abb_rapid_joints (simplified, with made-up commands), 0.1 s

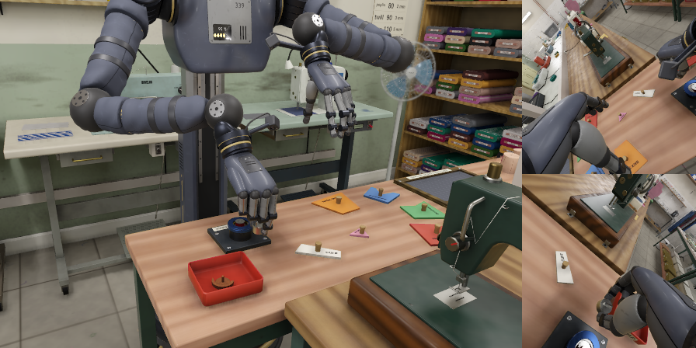R joints 36 29 -50 95 20 -68 42, 587 -128 67, 3 1 -100, 99 13 3, 11, tips 16 27 125, 16 63 125, 7 44 67, -10 41 59, -22 41 53. L joints 66 34 -75 126 37 -98 81, 466 76 213, 0 0 -100, -100 0 0, 96, tips 15 12 123, 21 -106 124, 4 -106 125, -13 -107 122, -28 -104 102. Torso joints 753. Camera 1187 -439 434, -83 43 -36, 44 90 4
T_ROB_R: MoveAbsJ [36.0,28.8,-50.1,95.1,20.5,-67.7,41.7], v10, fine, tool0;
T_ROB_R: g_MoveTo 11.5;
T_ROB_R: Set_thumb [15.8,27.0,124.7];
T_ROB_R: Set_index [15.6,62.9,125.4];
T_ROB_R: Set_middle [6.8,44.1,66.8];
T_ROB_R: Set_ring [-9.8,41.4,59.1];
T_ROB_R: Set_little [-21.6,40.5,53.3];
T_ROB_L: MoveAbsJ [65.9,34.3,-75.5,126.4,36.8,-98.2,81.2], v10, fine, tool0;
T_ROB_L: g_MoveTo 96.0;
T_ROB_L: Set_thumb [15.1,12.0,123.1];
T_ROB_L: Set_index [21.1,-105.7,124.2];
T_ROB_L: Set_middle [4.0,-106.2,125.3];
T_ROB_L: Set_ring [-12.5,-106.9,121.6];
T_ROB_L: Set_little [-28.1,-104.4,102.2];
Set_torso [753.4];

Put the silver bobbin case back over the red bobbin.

T_ROB_R: MoveAbsJ [33.8,30.8,-49.8,103.3,17.6,-75.0,48.4], v400, fine, tool0;
T_ROB_R: g_MoveTo 0.0;
T_ROB_R: Set_thumb [16.7,33.2,123.5];
T_ROB_R: Set_index [16.0,57.6,124.0];
T_ROB_R: Set_middle [6.8,44.1,66.7];
T_ROB_R: Set_ring [-9.9,41.7,59.1];
T_ROB_R: Set_little [-21.1,40.0,53.8];
